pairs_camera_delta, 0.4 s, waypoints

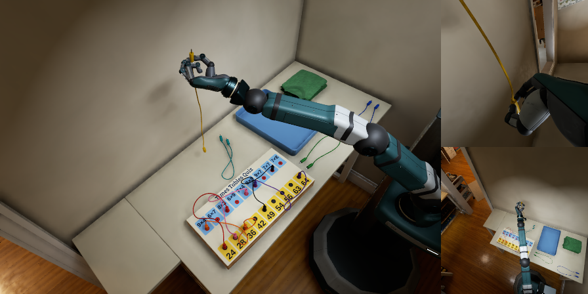R -91 -271 844, -45 -89 2, -85 43 -30, 1, tips 18 35 106, 18 57 108, 6 45 62. Base. Camera 1098, -8 -61 -79

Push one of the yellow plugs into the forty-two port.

position x=-17 y=+12 z=+43 rotation rx=+0.0 ry=-0.1 rz=+0.7 grip=-1 thumb thumb_x=+0 thumb_y=+7 thumb_z=-3 index index_x=+2 index_y=-9 index_z=-5 middle middle_x=+0 middle_y=+0 middle_z=+0
